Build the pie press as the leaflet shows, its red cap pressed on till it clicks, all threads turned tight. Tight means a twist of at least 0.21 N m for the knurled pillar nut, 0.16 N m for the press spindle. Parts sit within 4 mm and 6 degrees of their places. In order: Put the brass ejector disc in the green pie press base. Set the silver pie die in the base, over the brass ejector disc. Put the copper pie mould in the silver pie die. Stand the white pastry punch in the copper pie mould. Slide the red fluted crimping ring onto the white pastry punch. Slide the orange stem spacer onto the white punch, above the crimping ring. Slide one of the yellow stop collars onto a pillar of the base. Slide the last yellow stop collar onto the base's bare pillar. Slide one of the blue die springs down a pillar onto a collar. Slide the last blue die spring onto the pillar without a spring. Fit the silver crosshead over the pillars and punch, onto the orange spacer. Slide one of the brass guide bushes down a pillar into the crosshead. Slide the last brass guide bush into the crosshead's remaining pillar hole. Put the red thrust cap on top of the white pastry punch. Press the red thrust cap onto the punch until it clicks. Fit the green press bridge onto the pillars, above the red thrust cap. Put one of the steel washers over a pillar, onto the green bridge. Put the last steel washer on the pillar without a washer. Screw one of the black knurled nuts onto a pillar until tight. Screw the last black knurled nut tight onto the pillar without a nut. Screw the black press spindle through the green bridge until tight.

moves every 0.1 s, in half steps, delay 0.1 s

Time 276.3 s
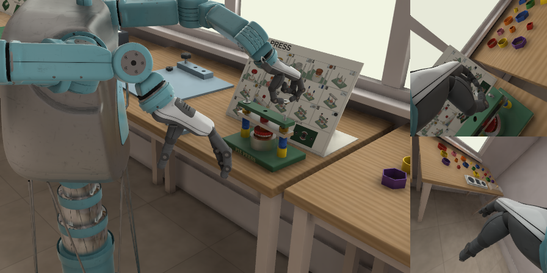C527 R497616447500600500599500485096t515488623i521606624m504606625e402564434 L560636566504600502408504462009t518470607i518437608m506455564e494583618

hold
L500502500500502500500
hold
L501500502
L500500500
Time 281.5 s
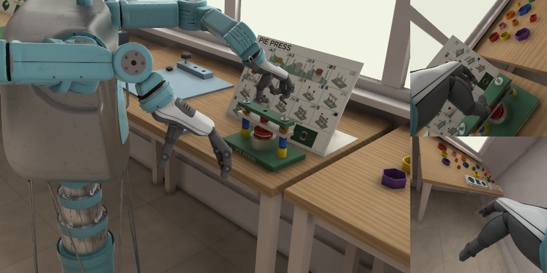C527 R497616447500600500599500485096t515488623i521606624m504606625e402564434 L553638576503600500408502462021t517478607i517429608m506456574e493587631

Li500500501
Lt501503506i500494508m499500508
Lt503514515i501482516m499491529
Lt500526517i503472515m499464547
Lt499529510i504473507m501440541
Lt499521503i504487502m501453524
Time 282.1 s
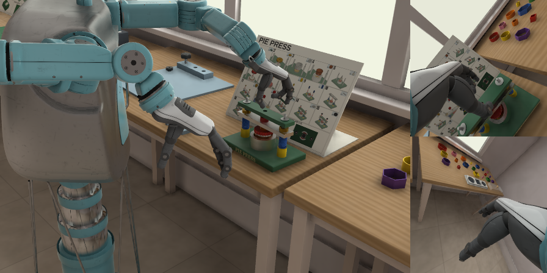C527 R497616447500600500599500485096t515488623i521606624m504606625e402564434 L553638576502600500408502462072t517501624i519400625m505427621e493587631

Lt498510499i505494500m501467505
Lt498505499m501487500
hold
Lm500497499
L500494500t500492501i500504500m500504499
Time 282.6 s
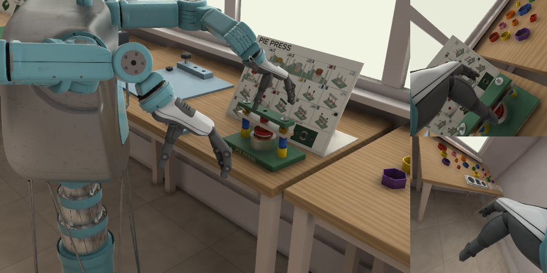C527 R497616447500600500599500485096t515488623i521606624m504606625e402564434 L553638576502600500408502462096t515512623i524396625m507394626e493587631

L499478503t500489501i500509500m500510499
L493464516t500488501i500510500m500512500
L485464538t500488500m500513500
L474474564500498500500t500488500i500507499m500513500
L464488588t500487500i500511500m500512500e470490586
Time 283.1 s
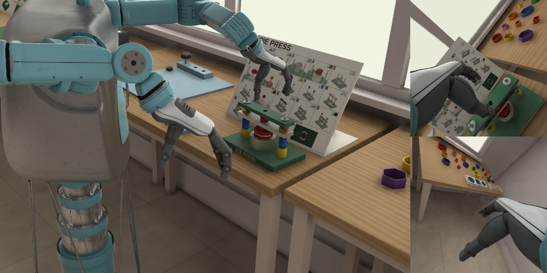C527 R497616447500600500599500485096t515488623i521606624m504606625e402564434 L550631583503600500408503462071t515495624i524409626m506410625e491584639

L458500599500498500500t500487500i500511500m500512500e459494596
L455510602498496501500t500495500i500512500m500506500e452502595
L452516601t500497500i500505500m500505500
L451518602501498502500t500498500i500505500m500504500
L450518600501498502500t500497500i500502500
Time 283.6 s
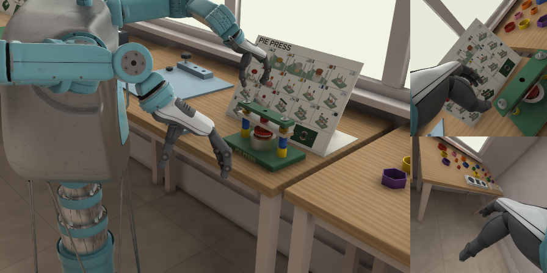C527 R497616447500600500599500485096t515488623i521606624m504606625e402564434 L539632607503600499409503460048t516485624i524422626m506421625e481584660

L449518598501496502500i500503500m500501500e425506576
L447520597t499500500i500501500m500501500e419504567
L446518595501496502500t500499500e410504566
L444518596e402506561
L441518595500496500500t500499500e396506553
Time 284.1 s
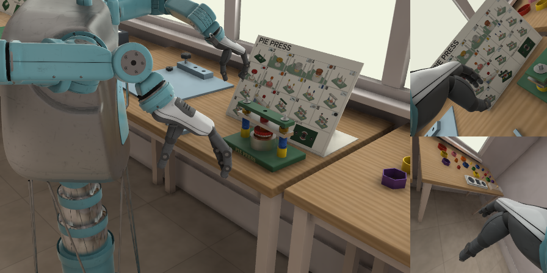C527 R497616447500600500599500485096t515488623i521606624m504606625e402564434 L524638636502600500410502457043t515483624i524425626m506424625e455587683

L441518595
L439518594503496501500
L438518592
L437518590500496500500
L435518589
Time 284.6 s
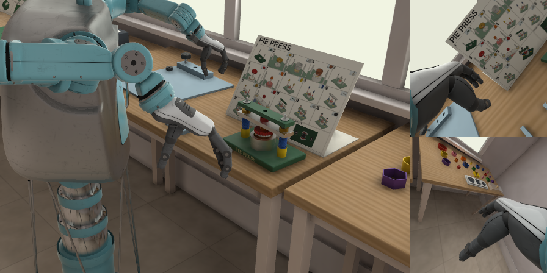C527 R497616447500600500599500485096t515488623i521606624m504606625e402564434 L510642658502600501411502455043t515482624i524425626m506425625e431588691

L432518588500496500500
L430518589
L429518587500496500500
L429518585e404496476
L428520583501496502500
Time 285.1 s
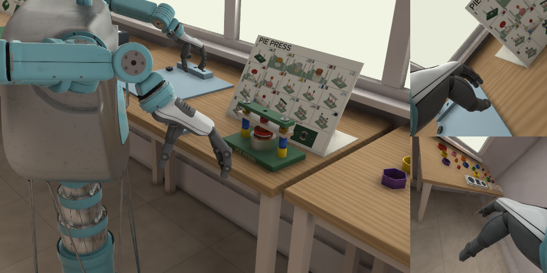C527 R497616447500600500599500485096t515488623i521606624m504606625e402564434 L490647684503600500412502452043t515482624i524425626m506425625e397586689

L428518583
L423518583500496500500
L423518581500496500500
L422518579e447486470
L421518577500496500500e456488472
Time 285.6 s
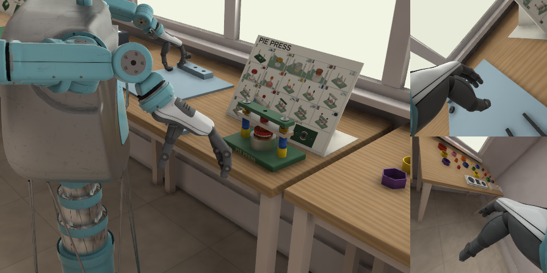C527 R497616447500600500599500485096t515488623i521606624m504606625e402564434 L472652703502600500414502450043t515482624i524425626m506425625e382583683

L419518576e464486474
L416518575
L418518574503498501500
L417520572503496501500e479506485
L414526569e480528487
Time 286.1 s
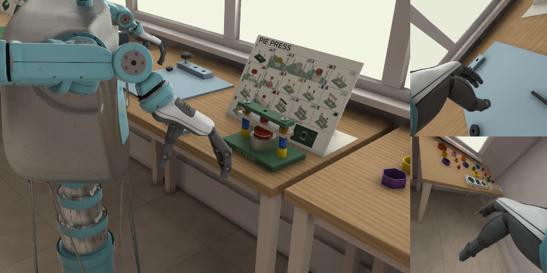C527 R497616447500600500599500485096t515488623i521606624m504606625e402564434 L451656724502600501415502447043t515482624i524425626m506425625e373579677

L417532566500498500500e482540488
L428540557e487550490
L443544545
R500500500 L464542528501500502500
L484532513
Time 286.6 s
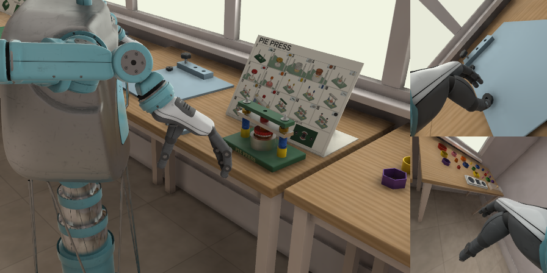C527 R497616447500600500599500485096t515488623i521606624m504606625e402563434 L432666738503600501416503446043t515482624i524425626m506425625e370590674

L495516504
hold
hold
L502510499
L503520501
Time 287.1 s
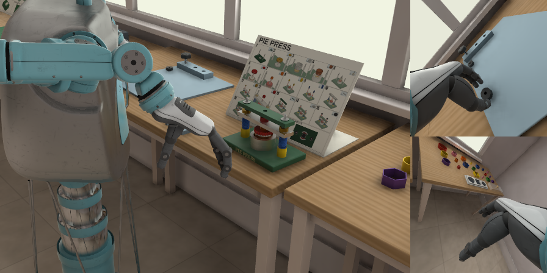C527 R497616447500600500599500485096t515488623i521606624m504606625e402563434 L431669739502600501416502446043t515482624i524425626m506425625e370593675

L503522501502498499500
L502520499
L502512499500500500500
hold
hold
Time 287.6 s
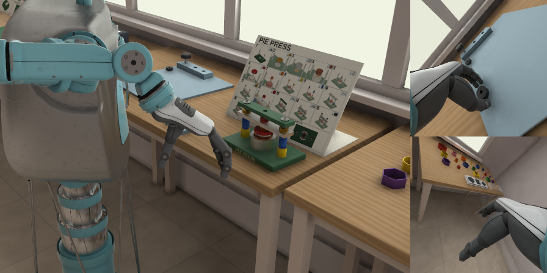C527 R497616447500600500599500485096t515488623i521606624m504606625e402563434 L431674739502600502416503445043t515482624i524425626m506425625e371595675

hold
Lt500495500i500506500m500504500
hold
Lt500495500i500506500m500504500
Lt500495500i500506500m500504500
Lt500496500i500506500m500504500
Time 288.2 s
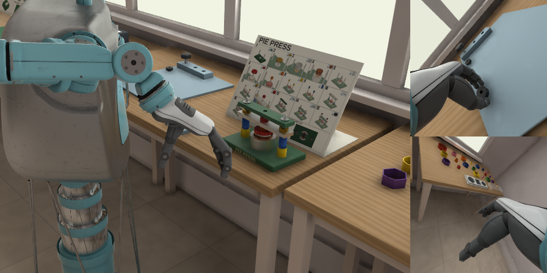C527 R497616447500600500599500485096t515488623i521606624m504606625e402563434 L431674740502600501416503445033t515478625i524431626m506429625e372595675

Lt500496500i500506500m500504500
Lt500500499i500501500m500504501
Lm500504500
Lm500505500
Lt500499500i500503499m500501499
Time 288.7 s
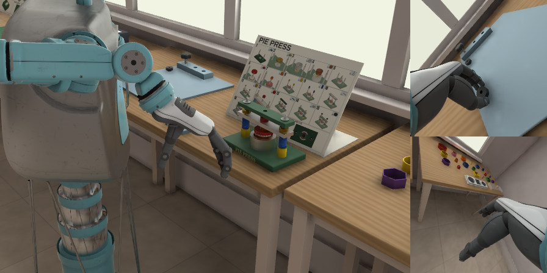C527 R497616447500600500599500485096t515488623i521606624m504606625e402563434 L431674740502600501416503445027t515477624i524434626m506435626e371595675

Lt500494499i500505499m500502499
Lt501490499i499506499m500502499
L500490500t501492499i499504499
L500474500
L500462500
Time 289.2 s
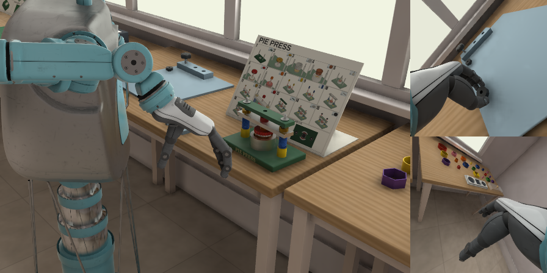C527 R497616447500600500599500485096t515488623i521606624m504606625e402563434 L431671740502600502416503445025t515475624i524436626m506435625e371594675

L499460498
L500470500
L500486500
hold
hold
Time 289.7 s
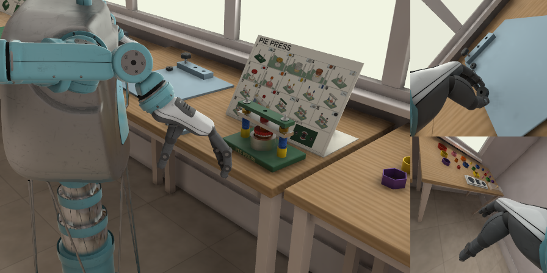C527 R497616447500600500599500485096t515488623i521606624m504606625e402563434 L431665739502600501416503445025t515475624i524436626m506435625e370591674

hold
B500500495
B500500482
B499499465
B498499449
L500498500 B498499441
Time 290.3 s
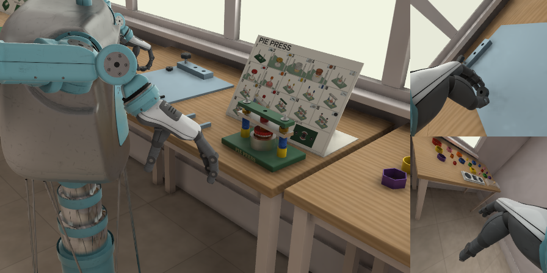C527 R486616439500600500597500476096t515488623i521606624m504606625e390563435 L448665736502600501411503454025t515475624i524436626m506435625e381591677

B498499440
B499499447
B499500460
B500500478
hold
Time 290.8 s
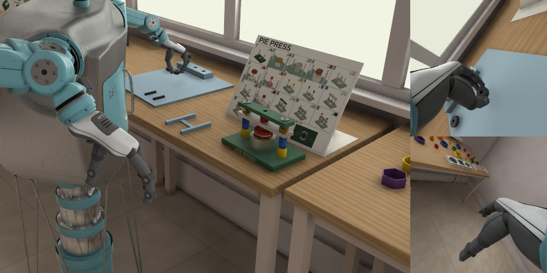C527 R464616427500600500591500460096t515488623i521606624m504606625e369564441 L478665727502600501405502469025t515475624i524436626m506435625e402591681

hold
hold
hold
hold
hold
L501480497
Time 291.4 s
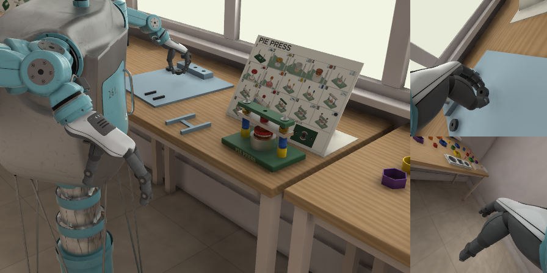C527 R465616428500600500592500460096t515488623i521606624m504606625e370563441 L478665728502600501405503469025t515475624i524436626m506435625e402591681

L507462491
L521450472500498500500
L539446452500496500500
L555452433500496500500
L564460418500496500500t500493499e524444505
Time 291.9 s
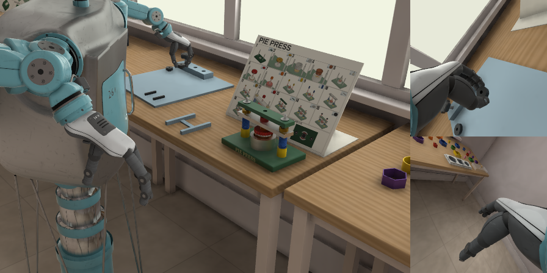C527 R465616428500600500592500460096t515488623i521606624m504606625e370563441 L482656722502600501405503468025t515475624i524436626m506435625e401583680

L566468413498494501500t500492498i499505499e526460507
L565474411497492499500t501491498m500503499e527482508
L565478411499492498500e529504512
L565476411499492498500e536518515
L565476411500492500500i500506498
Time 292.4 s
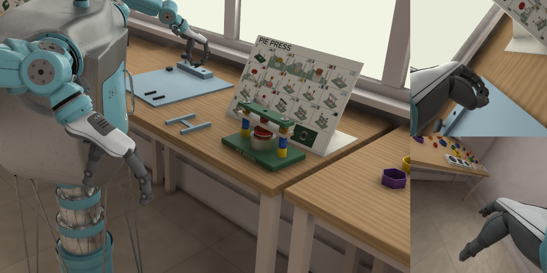C527 R465616428500600500592500460096t515488623i521606624m504606625e370563441 L499647699502600501407502463025t515475624i524435626m506435625e408574682

L563478410500492500500
L562478408499492498500
L559478407498492501500
L559478405498492501500
L557478406500492500500
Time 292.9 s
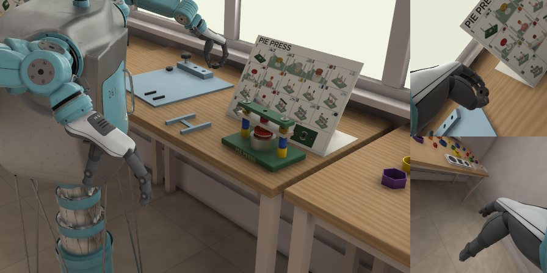C527 R465616428500600500591500460096t515488623i521606624m504606625e370563441 L517641673502600501410502456025t515475624i525436625m506435625e428581688

L554478405500492500500
L553478403500492500500
L551478402500492500500
L548478401500492500500
L544476400500492500500e617520459
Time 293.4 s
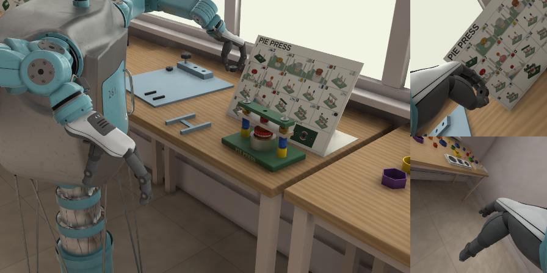C527 R465616428500600500592500460096t515488623i521606624m504606625e370563440 L529635650502600501414503450025t515475624i525436625m506435625e452587686

L539476398500492500500e616510446
L533478394500494500500e611506438
L527480392500494500500e603504430
L517482392500494500500
L506488392500494500500e585494418
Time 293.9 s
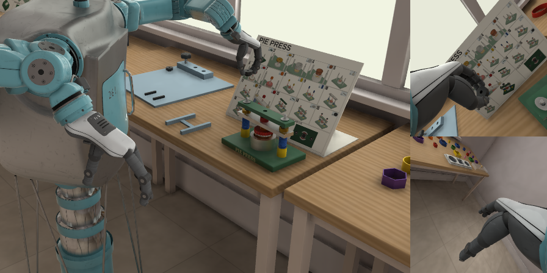C527 R465616428500600500592500460096t515488623i521606624m504606625e370564441 L539629622502600501417503444025t515475624i525436625m506435625e481590671

L493500402500494500500e568482427
L484512418500496500500e550474437
L483524447e528478458
L488530475t502493499i498505499e512486482
L494520491t502494499i498504499m500502499e504494494
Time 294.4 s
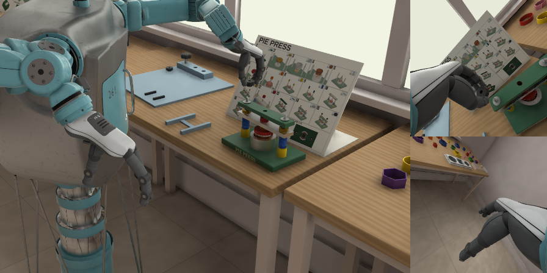C527 R465616427500600500591500460096t515488623i521606624m504606625e370563440 L537631599502600502420503440025t515475624i525436625m506435625e497585653

hold
hold
L500500500500498500500m500501500
hold
hold
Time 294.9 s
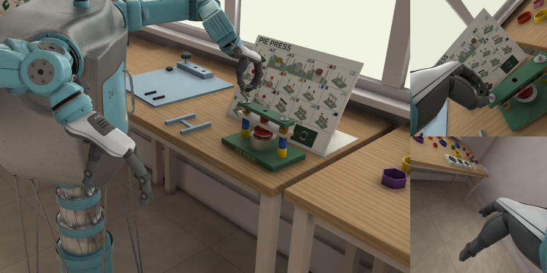C527 R465616428500600500592500460096t515488623i521606624m504606625e370564441 L536633598502600502420503440025t516475624i523436626m506435625e498585653

hold
L498504501
L498510501e499496503
L499512503e499494498
L500512500e499494503
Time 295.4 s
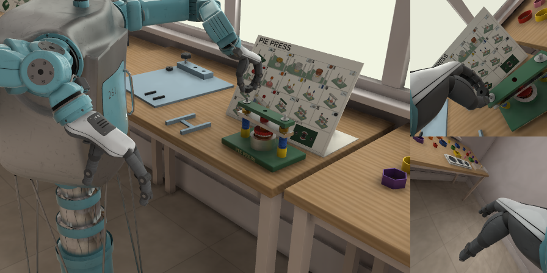C527 R465616428500600500591500460096t515488623i521606624m504606625e370564441 L536634598502600502420503440025t516475624i523435626m506435625e498585653

L500512500t500494499e500496500
L500512500e500498500
L500510500
L500510500
L500512500
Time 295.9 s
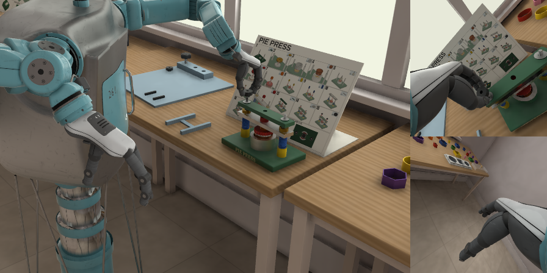C527 R465616427500600500592500460096t515488623i521606624m504606625e370563441 L536637598502600502420503440026t515476624i523436626m506435625e498585653

L500512500
L500512500
L500512500
L500510500
hold
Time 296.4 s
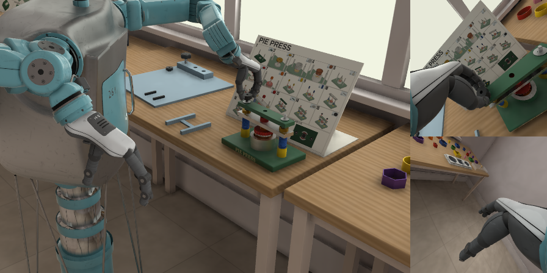C527 R465616428500600500592500460096t515488623i521606624m504606625e370563440 L536640598502600502420503440026t515476624i523436626m506435625e498586653

hold
L498502501499544503500t500489498i500506499m500504499
L498504501499588503500t501484496i499509498m500506498e445492572
L498502501500608500500
L498502501500608500500t501483496i499510497m500507498
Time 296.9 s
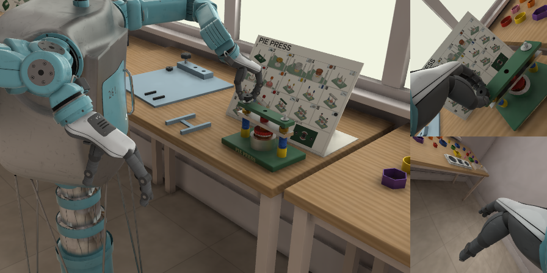C527 R465616427500600500592500460096t515488623i521606624m504606625e370563440 L536641598502600501406502466024t515475624i524436626m507435625e493585660

L498504501498606501500t500484496
L496504502498604501500e443490545
L496504502498596501500
L498504501498588501500
L499502503498582501500
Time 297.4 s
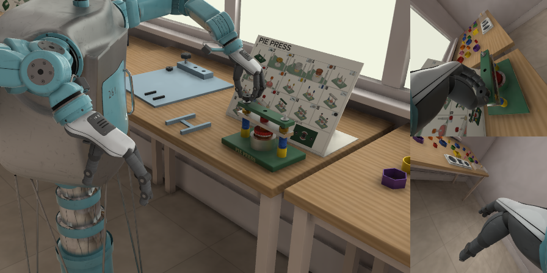C527 R465616427500600500591500460096t515488623i521606624m504606625e370563441 L536641598501600499421501561023t515474624i525436626m507435626e477584674

L499502503497580499500
L499504503497580499500e520502485
L499502503500586500500
L499502503500594500500
L501502502498602501500
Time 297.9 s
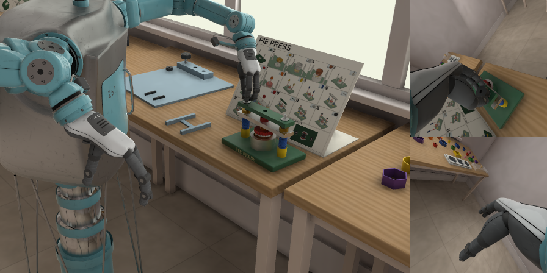C527 R465616427500600500591500460096t515488623i521606624m504606625e370563440 L536641598500600498475502597023t515473624i525436626m507435626e481584671

L501502502498608501500e569510431
L499502503500610500500t502485496i497511497m499508497
L501502502500610500500
L501502502500608500500e558500410
L501502502500608500500
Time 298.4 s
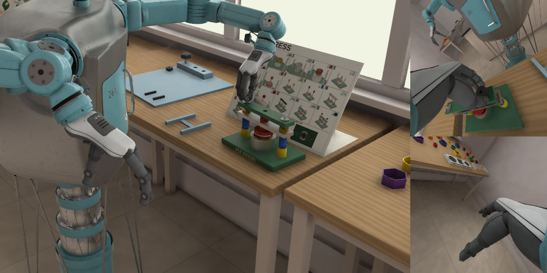C527 R465616427500600500592500460096t515488623i521606624m504606625e370563441 L536641598497600497571504570023t515474624i524436626m506435625e500588649

L501502502502608499500e540492413
L501502502500608500500e533474417
L501502502500588500500e519464441
L501502502502548499500
Lt501487497i499509497m500506498
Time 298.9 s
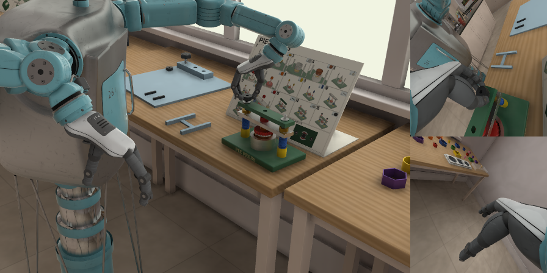C527 R465616427500600500592500460096t515488623i521606624m504606625e370563441 L536641598496600500600504491023t515474624i524436626m506435625e507582632

Lt502485496i499510497
Lt502484496m500507498
L500500500500500500500
Li498510497
hold
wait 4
